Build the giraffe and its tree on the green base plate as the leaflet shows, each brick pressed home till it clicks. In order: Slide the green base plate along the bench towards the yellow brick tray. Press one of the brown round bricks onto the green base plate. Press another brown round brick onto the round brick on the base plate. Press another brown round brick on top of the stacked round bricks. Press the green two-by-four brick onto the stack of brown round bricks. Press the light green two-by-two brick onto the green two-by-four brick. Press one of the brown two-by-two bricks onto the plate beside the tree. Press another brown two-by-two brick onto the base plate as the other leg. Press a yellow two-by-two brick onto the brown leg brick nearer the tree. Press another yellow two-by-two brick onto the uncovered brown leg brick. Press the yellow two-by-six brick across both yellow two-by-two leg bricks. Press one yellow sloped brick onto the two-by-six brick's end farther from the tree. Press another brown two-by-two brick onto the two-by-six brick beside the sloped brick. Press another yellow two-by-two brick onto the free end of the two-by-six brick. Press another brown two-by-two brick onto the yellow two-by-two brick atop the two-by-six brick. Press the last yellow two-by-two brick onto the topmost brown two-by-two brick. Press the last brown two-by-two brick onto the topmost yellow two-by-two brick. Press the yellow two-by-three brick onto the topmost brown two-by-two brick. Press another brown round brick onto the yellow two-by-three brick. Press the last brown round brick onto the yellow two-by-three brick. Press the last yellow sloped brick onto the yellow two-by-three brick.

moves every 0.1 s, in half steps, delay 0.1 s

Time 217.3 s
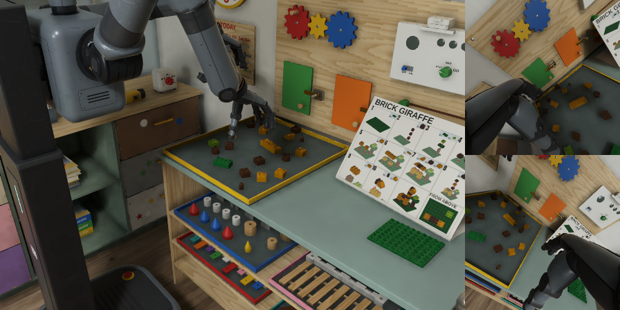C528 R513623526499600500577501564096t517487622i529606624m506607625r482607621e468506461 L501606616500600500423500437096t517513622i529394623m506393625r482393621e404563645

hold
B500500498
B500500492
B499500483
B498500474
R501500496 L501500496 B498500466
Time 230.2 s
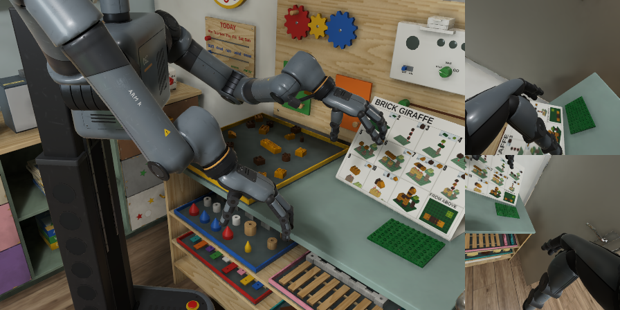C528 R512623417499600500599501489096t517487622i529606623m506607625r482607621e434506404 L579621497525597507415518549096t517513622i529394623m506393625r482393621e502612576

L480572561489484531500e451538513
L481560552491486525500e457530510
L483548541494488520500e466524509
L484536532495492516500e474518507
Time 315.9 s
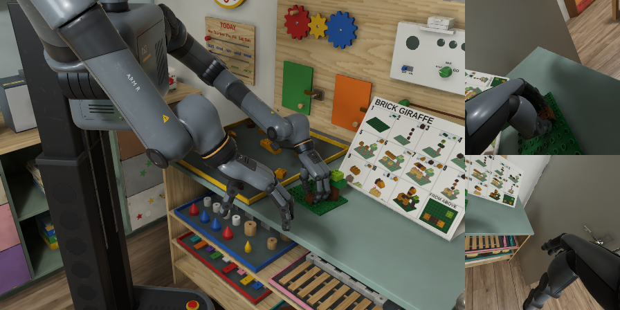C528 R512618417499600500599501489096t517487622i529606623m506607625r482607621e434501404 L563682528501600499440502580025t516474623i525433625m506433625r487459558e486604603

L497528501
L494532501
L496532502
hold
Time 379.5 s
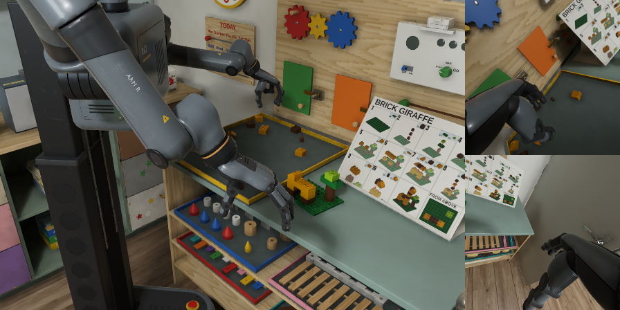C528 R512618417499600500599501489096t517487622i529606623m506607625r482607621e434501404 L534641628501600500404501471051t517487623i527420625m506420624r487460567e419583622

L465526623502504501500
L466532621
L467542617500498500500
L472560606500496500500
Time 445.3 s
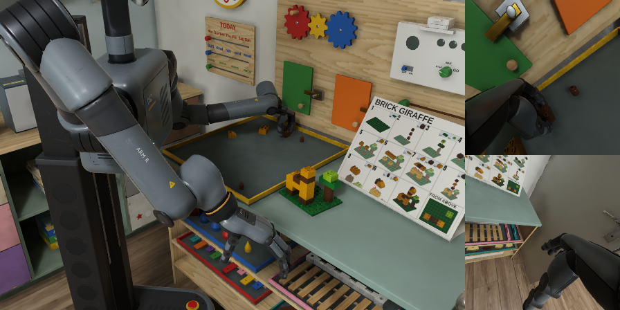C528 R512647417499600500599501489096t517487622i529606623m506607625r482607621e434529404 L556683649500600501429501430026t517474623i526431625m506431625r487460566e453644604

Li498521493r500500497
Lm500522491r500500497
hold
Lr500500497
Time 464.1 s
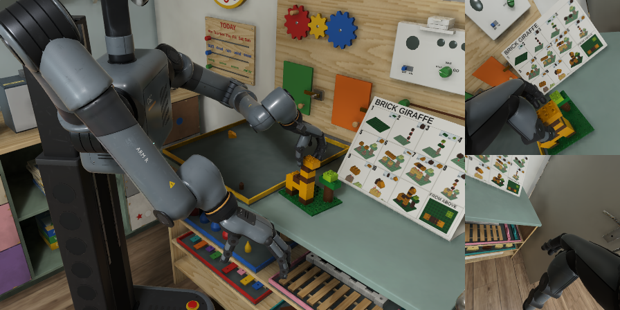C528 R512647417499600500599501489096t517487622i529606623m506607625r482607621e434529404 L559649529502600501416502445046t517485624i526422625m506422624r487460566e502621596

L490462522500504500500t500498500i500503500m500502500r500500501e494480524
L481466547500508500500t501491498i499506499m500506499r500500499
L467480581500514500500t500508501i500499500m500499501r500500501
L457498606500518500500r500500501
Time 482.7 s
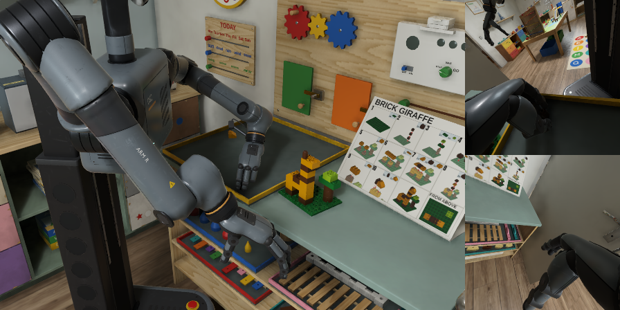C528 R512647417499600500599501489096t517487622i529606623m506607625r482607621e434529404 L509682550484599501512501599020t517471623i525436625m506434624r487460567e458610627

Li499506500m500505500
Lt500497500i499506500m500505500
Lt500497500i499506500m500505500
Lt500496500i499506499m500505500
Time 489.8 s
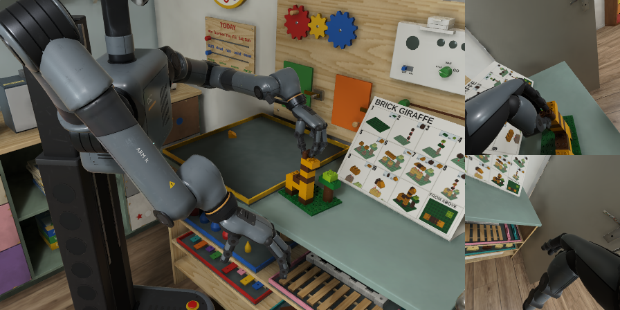C528 R512647417499600500599501489096t517487622i529606623m506607625r482607621e434529404 L558645531496598482419507558014t516470623i525441625m506438624r486457557e480612620

Lt500499500
Li500497500r500502504
Lr500501505
Lr500501505
Lr500501506
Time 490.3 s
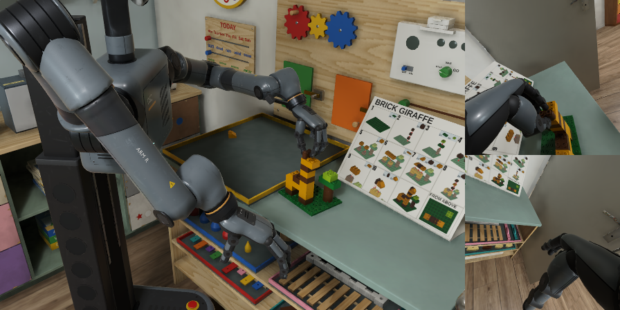C528 R512647417499600500599501489096t517487622i529606623m506607625r482607621e434529404 L559645531496598482419507558015t517469623i525438625m506438624r487458561e480612620

L500498500i500500499
L500496500r500501504
L500494500
hold
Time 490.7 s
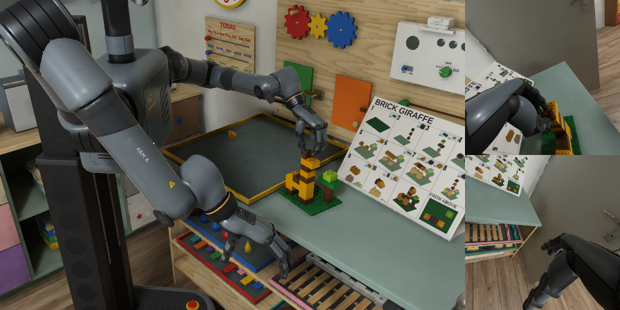C528 R512647417499600500599501489096t517487622i529606623m506607625r482607621e434529404 L559644531496598482419507558015t517469623i525438624m506438624r487460566e480612620

L500498500
hold
hold
L499484502
L499468502500498500500
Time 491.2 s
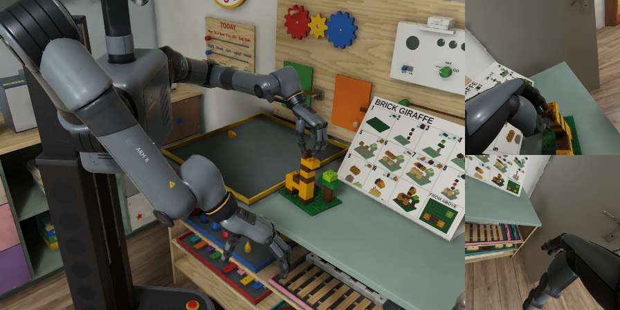C528 R512647417499600500599501489096t517487622i529606623m506607625r482607621e434529404 L559642531496598482419507558015t517469623i525438624m506438624r487460566e480611620

L500458512502494501500e502476508
L500462526501486503500e493468515
L497482556504470505500e469468525
L492504586505454508500
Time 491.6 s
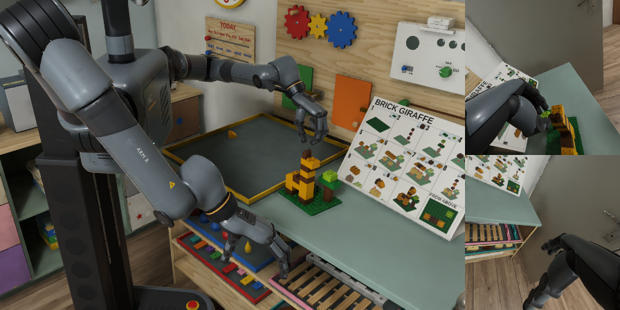C528 R512647417499600500599501489096t517487622i529606623m506607625r482607621e434529404 L558636537496598483412505547015t517469623i525438624m506438624r487460566e478605623

L481520610506446509500
L470528619507446507500
L464530622507446507500e405480524
L461530622507446507500e409504512
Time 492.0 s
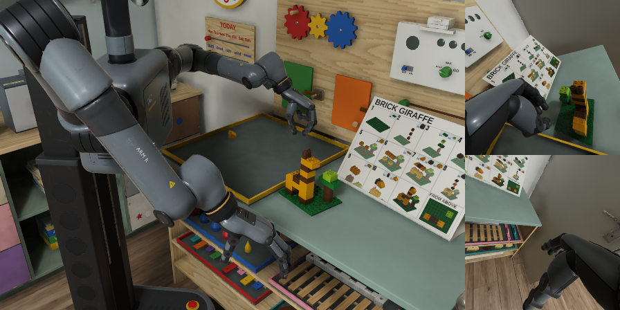C528 R512647417499600500599501489096t517487622i529606623m506607625r482607621e434529404 L553640562497599486400499510015t517469623i525438624m506438624r487460566e460599630

L458530623508446505500
L458530623508446505500
L456530622508446505500
L454530623508446505500
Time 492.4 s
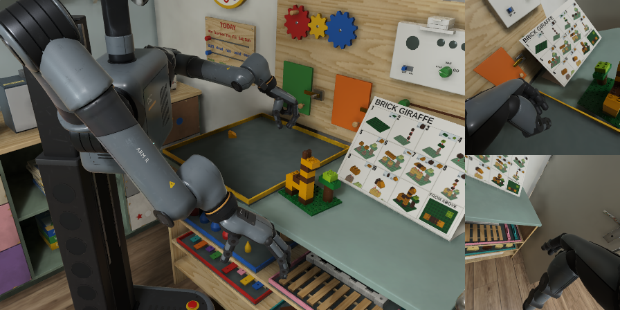C528 R512647417499600500599501489096t517487622i529606623m506607625r482607621e434529404 L544646588499599490405496470015t516469623i525438624m506438624r487460566e441605630

L452532621507446504500
L449534619507444504500e437516483
L445536617507442504500e444512483
L440538614508442503500e448514481
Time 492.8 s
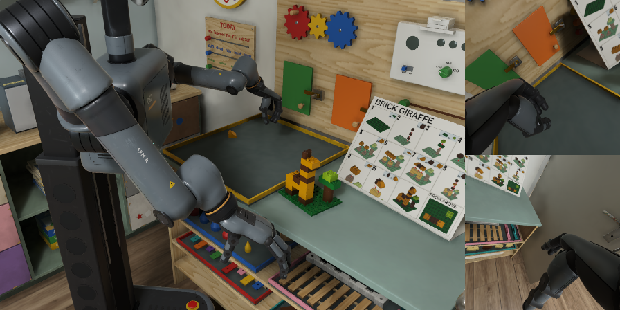C528 R512647417499600500599501489096t517487622i529606623m506607625r482607621e434529404 L533653613500600493425495434015t516469623i525438624m506438624r487460566e427609626

L434540609508440503500e452518478
L428542603506436502500e456520476
L421546592505434503500e461522475
L415550579505436503500e464522474
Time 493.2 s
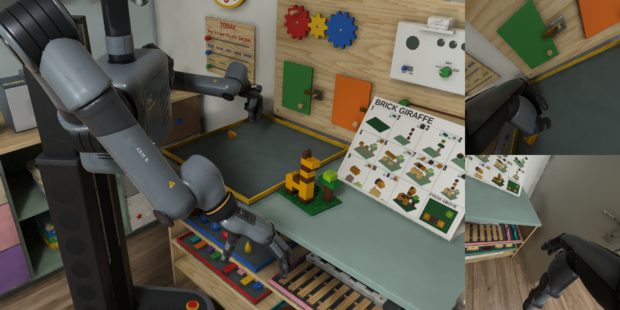C528 R512647417499600500599501489096t517487622i529606623m506607625r482607621e434529404 L518662635501600498462498408015t516469623i525438624m506438624r487460566e417613621

L421548563504442501500e469522475
L430546552504448501500e475522476
L445542541503460499500e484520480
L460540529502472501500e490516486
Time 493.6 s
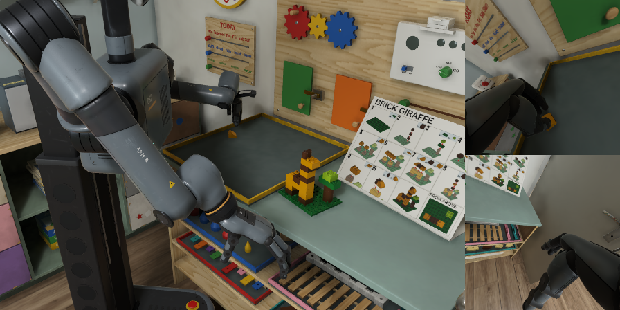C528 R512647417499600500599501489096t517487622i529606623m506607625r482607621e434529404 L504671647501600500498500400015t516469623i525438624m506438624r487460566e412617616

L476532515502482501500e497512491
L488520507
L496510502500498500500
hold
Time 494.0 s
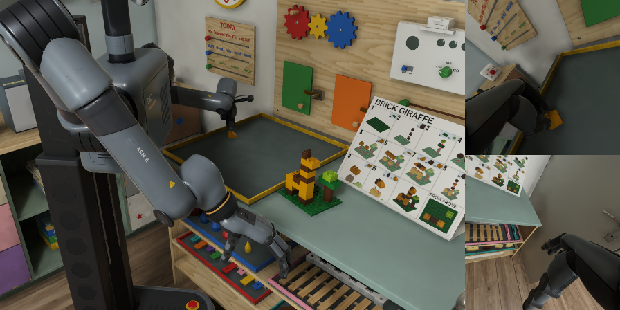C528 R512647417499600500599501489096t517487622i529606623m506607625r482607621e434529404 L500676649501600501507501400015t516469623i525438624m506438624r487460566e411619614

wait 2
Lt500506500i501494500m500493500
L501500498t500511500i501488500m500488500
Lt500516500i502483500m500483500
Lt500513500
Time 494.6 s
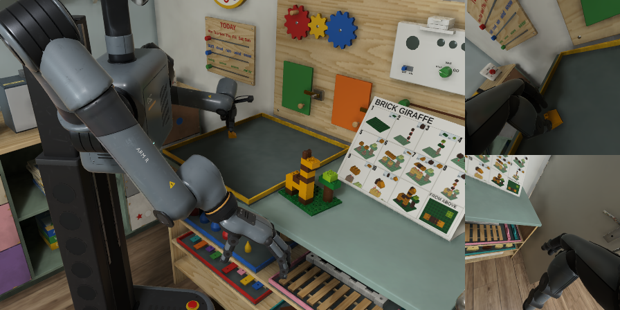C528 R512647417499600500599501489096t517487622i529606623m506607625r482607621e434529404 L500676649501600501507501400035t516478624i526427624m506427625r487460566e411619614

hold
hold
hold
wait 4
L502512501t500494500i500505500m500505500
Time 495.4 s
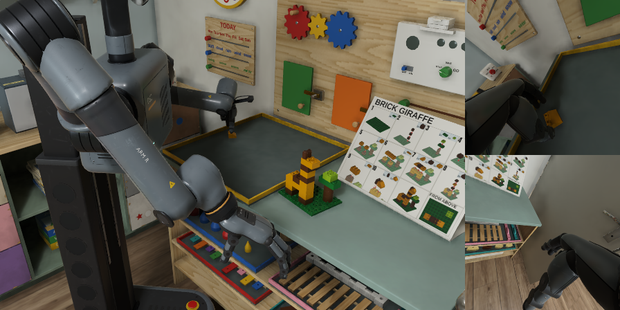C528 R512647417499600500599501489096t517487622i529606623m506607625r482607621e434529404 L500676649501600501507501400050t516486623i527420624m506420625r487460566e411619614

L504526501
L503532499m500505500
L500530500t500496500i500504500m500505500
L500520500t500496500i500504500m500505500
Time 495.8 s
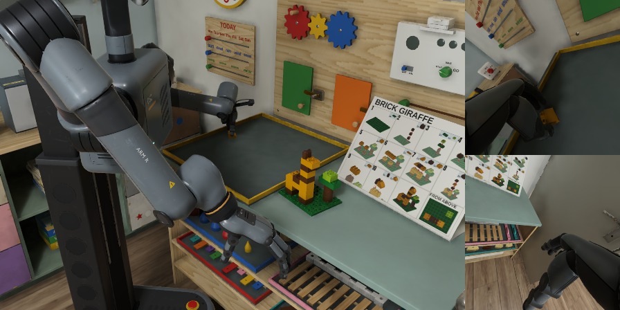C528 R512647417499600500599501489096t517487622i529606623m506607625r482607621e434529404 L501681649501600501507501400040t516481624i526425624m506425624r487460566e412621614

L500512500i500504500m500505500
L500506500t500496500i500504500m500505500
Lt500496500i500504500m500505500
Li500504500m500505500
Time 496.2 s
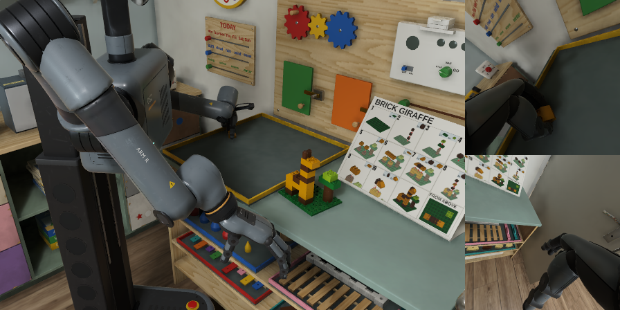C528 R512647417499600500599501489096t517487622i529606623m506607625r482607621e434529404 L501683649501600501507501400031t516478624i526429624m506431625r487460566e412621614

Lt501501500i500504500m500499500
Lt500499500i500499501m500501500
Lt502483496i500505499m500508497r500500499
Lt503467489i499513496m500516494r500500497
Lt505458482i498520493m500521491
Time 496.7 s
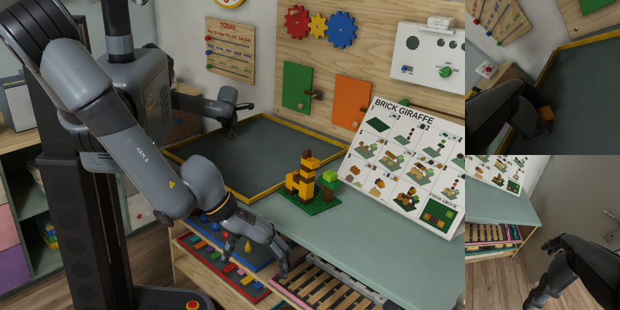C528 R512647417499600500599501489096t517487622i529606623m506607625r482607621e434529404 L501683649501600501507501400027t517476623i525432625m506433625r487460566e412621614

Lr500500497
Li498521493m500522490r500500497
hold
Lr500500497
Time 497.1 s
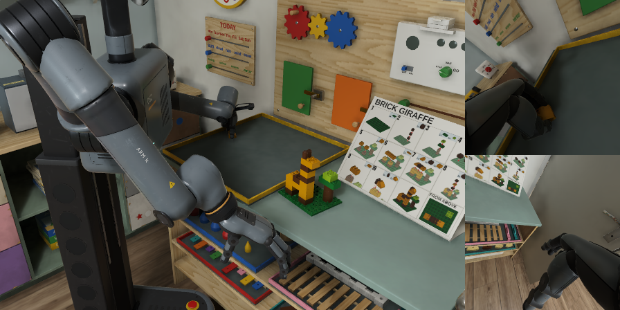C528 R512647417499600500599501489096t517487622i529606623m506607625r482607621e434529404 L501683649501600501507501400025t516474623i525432624m506433625r487459562e412621614

L500498500
L500482500r500499497e500490507
L502464497
L518446483499512502500
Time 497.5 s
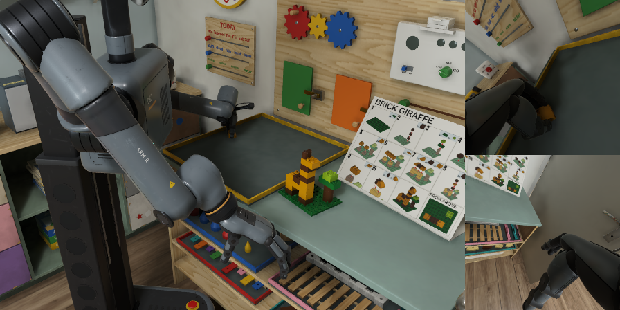C528 R512647417499600500599501489096t517487622i529606623m506607625r482607621e434529404 L501681649501600501507501400025t516474623i525432624m506433625r487459559e412620615

L539434466499526502500r500499498
L564434442502544501500e520474525
L582440422502556501500e533472531
L588446412500560500500e541476532
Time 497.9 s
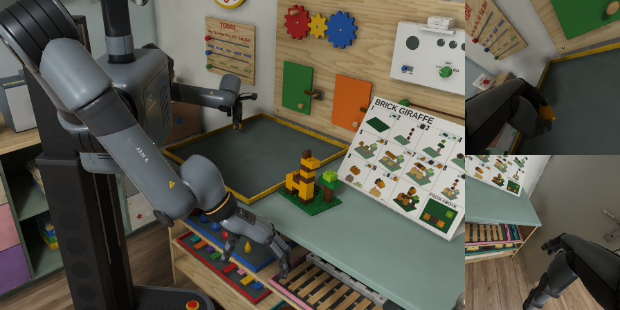C528 R512647417499600500599501489096t517487622i529606623m506607625r482607621e434529404 L511668640500600501483501402025t516474623i525432624m506433625r487458557e416615619

L589448407500560500500e551480531
L583448401500556500500e561480530
L578448398500550500500e572480528
L575448396500544500500e579482525
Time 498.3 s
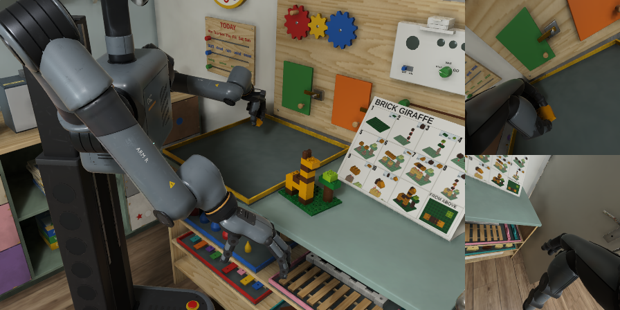C528 R512647417499600500599501489096t517487622i529606623m506607625r482607621e434529404 L529657620500600502444502417025t516474623i525432624m506433625r486458556e430610626

L570448393498540499500e587478521
L565448389498536499500
L560448386498532499500
L554452385500526500500
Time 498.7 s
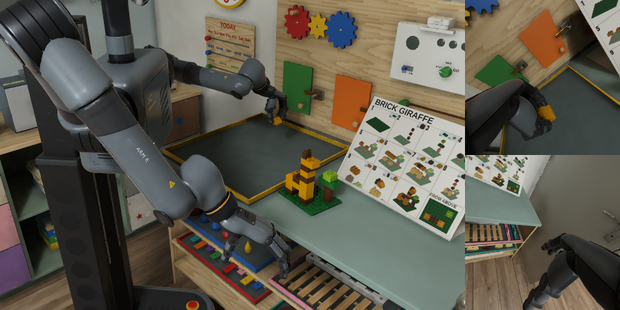C528 R512647417499600500599501489096t517487622i529606623m506607625r482607621e434529404 L544646596501600502422502437025t516474623i525432624m506433625r486458556e450605630

L549456384500520500500
L542460380498514499500e619516470
L538464372497510501500e625542450
L532468366497506501500
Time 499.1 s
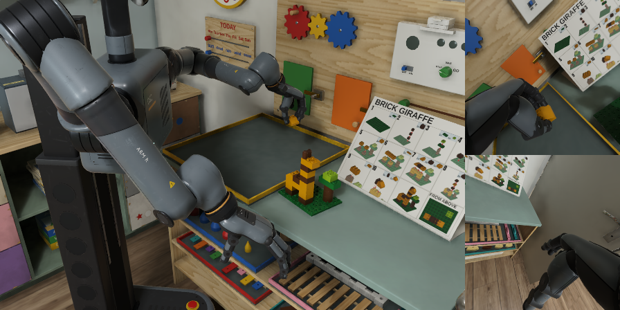C528 R512647417499600500599501489096t517487622i529606623m506607625r482607621e434529404 L554637571501600502415502448025t516474623i525432624m506433625r486458556e476606624

L528472365
L522480364e616514413
L517486368498500499500e606472421
L514500387498498499500e586454434
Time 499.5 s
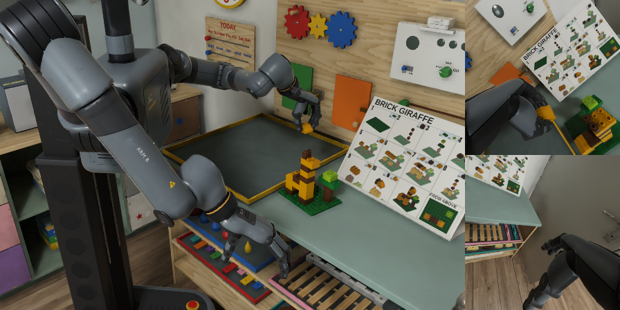C528 R512647417499600500599501489096t517487622i529606623m506607625r482607621e434529404 L559632542501600502414502449025t516474623i525432624m506433625r486458556e502608606

L511518409e563456443
L508536441498498499500e538460467
L505546470e519468486
L502542489e504484501
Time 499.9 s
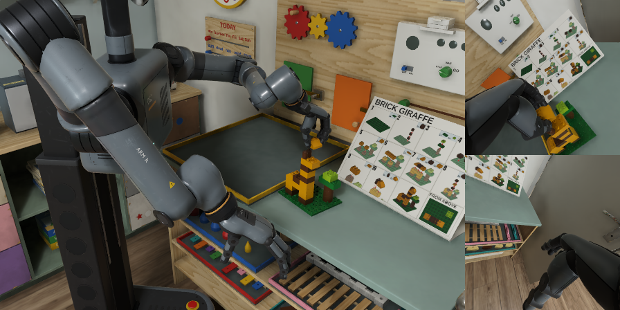C528 R512647417499600500599501489096t517487622i529606623m506607625r482607621e434529404 L561637525501600503415503448025t516474623i525432624m506433625r486458556e512600597

L501528498
L499514502
hold
L500500500
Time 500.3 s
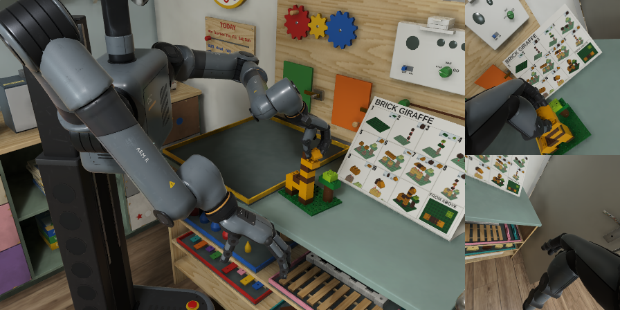C528 R512647417499600500599501489096t517487622i529606623m506607625r482607621e434529404 L561642525501600502415502448025t516474623i525432624m506433625r486458556e511600598

hold
hold
L497502505
L493504507
L494506506
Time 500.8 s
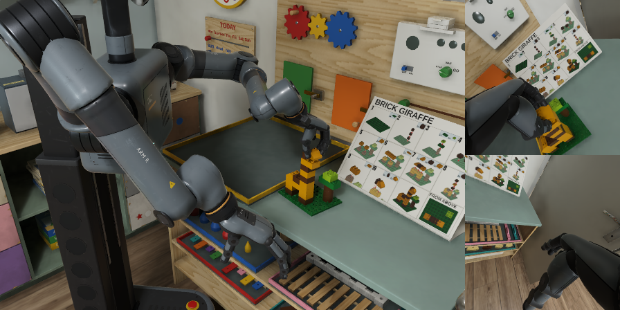C528 R512647417499600500599501489096t517487622i529606623m506607625r482607621e434529404 L561643526501600502415502448025t516474623i525432624m506433625r486458556e511600599

L499508502
L500510500
L500512500
L499514502
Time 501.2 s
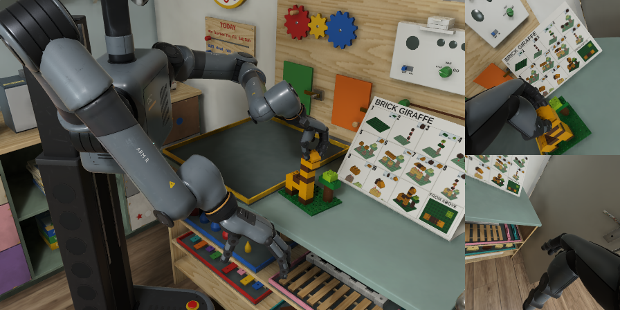C528 R512647417499600500599501489096t517487622i529606623m506607625r482607621e434529404 L561644526502600502415502448025t516474623i525432624m506433625r486458556e510601599

L496518502
L496524502
L496530502
L495536504
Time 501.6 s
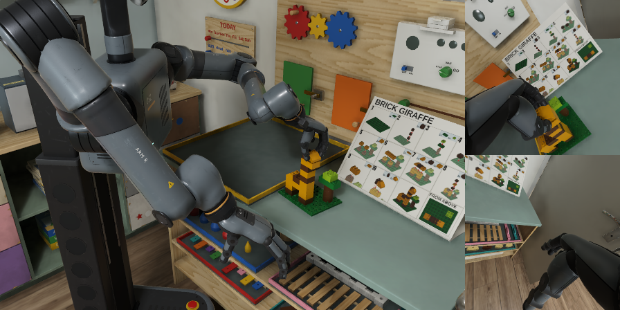C528 R512647417500600500599500489096t517487622i529606623m506607625r482607621e434529404 L561644526503600501415504448025t516473623i525432624m506433625r486458556e510601599

L495540504
L495540504
hold
L496532502
L498526503
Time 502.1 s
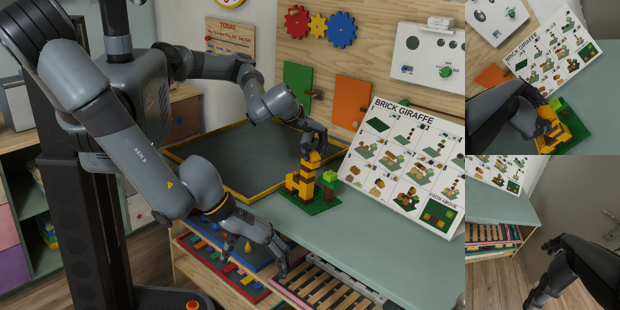C528 R511647417500600500599500489096t517487622i529606623m506607625r482607621e434529404 L561645526504600501415504448025t516474623i525432624m506433624r486458556e510601599

L499518502
L499512502
hold
hold
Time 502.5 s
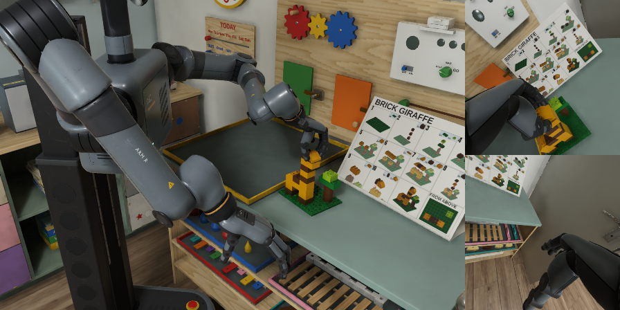C528 R512647417499600500599501489096t517487622i529606623m506607625r482607621e434529404 L561645526502600502415503448025t516474623i525432624m506433624r486458556e510601599

hold
L497500501
L496492502
L499490502
hold
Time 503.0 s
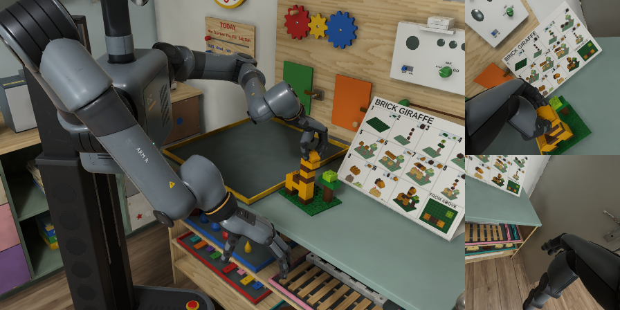C528 R512647417499600500599501489096t517487622i529606623m506607625r482607621e434529404 L560644526501600502415502448025t516474623i525432624m506433624r486458556e510601599

L498502499
L500508500
L500514500
L499516502
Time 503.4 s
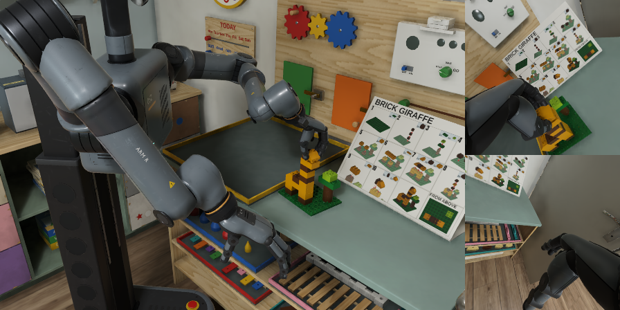C528 R512647417499600500599501489096t517487622i529606623m506607625r482607621e434529404 L560644526501600502415502448025t516474623i525432624m506433624r486458556e510602599

L497518501
L496524502e498500503
L496528502
L495532504
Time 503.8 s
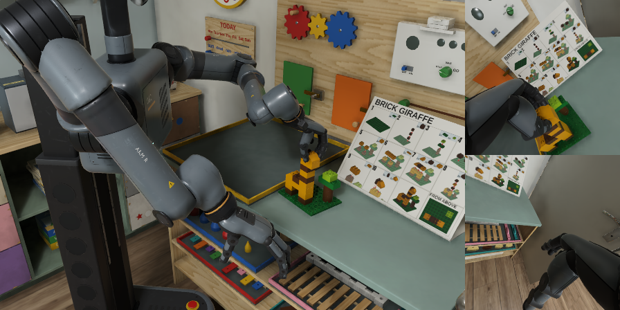C528 R512647417499600500599501489096t517487622i529606623m506607625r482607621e434529404 L560646526503600501415503448025t516474623i525432624m506433624r486458556e510601599

hold
hold
L498524503
L499518502
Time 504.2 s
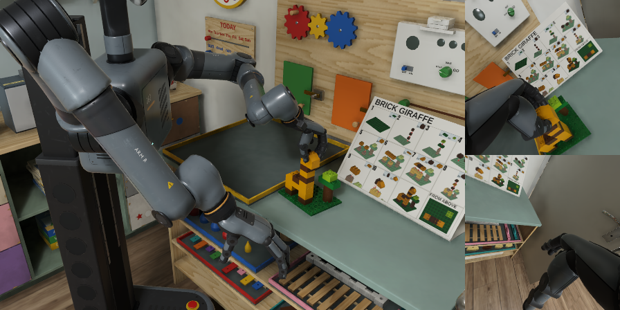C528 R512647417500600500599500489096t517487622i529606623m506607625r482607621e434529404 L560646526503600501415504448025t516474623i525432624m506433624r486458556e510601599

L499512502
L500506500
L500504500
hold
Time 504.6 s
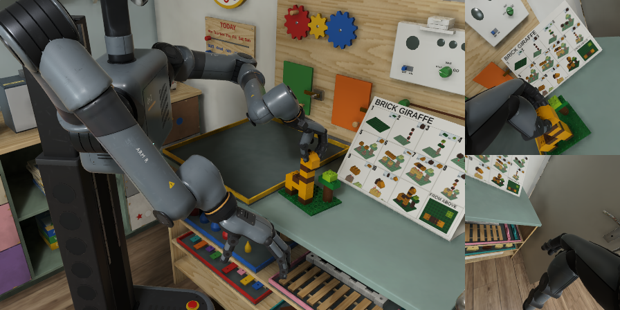C528 R512647417499600500599501489096t517487622i529606623m506607625r482607621e434529404 L560645526502600502415503448025t516474623i525432624m506433624r486458556e510601599

hold
L499502502t502478493i499510497m500511496
L499500502t500501500i500501500m500501500
Li500499500m500499500
L500500500t500501500i500498500m500498500
Lt500501500i500498500m500498500
Lt500501500i500497500m500497500
